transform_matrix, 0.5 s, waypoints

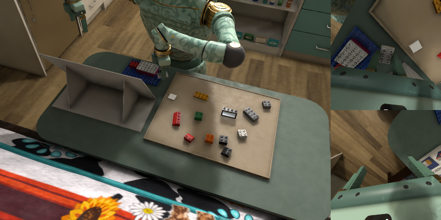R 455 -332 183, 0 0 -100, 35 94 0, 110. L 444 119 73, 0 1 -100, 74 67 1, 31. Base. Camera 1272 590 957, -56 -31 -77, -50 87 2
right matrix: -0.939 0.345 0.003 0.455 0.345 0.939 -0.002 -0.332 -0.003 -0.001 -1.000 0.183; gripper: 0.110
left matrix: -0.672 0.741 -0.003 0.444 0.741 0.672 0.015 0.119 0.013 0.008 -1.000 0.073; gripper: 0.031
base: 0.000 0.000 0.000

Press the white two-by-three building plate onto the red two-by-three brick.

right matrix: -0.939 0.345 0.003 0.455 0.345 0.939 -0.001 -0.332 -0.003 0.000 -1.000 0.183
left matrix: -0.301 0.953 0.006 0.421 0.953 0.301 0.009 -0.023 0.007 0.009 -1.000 0.073; gripper: 0.020
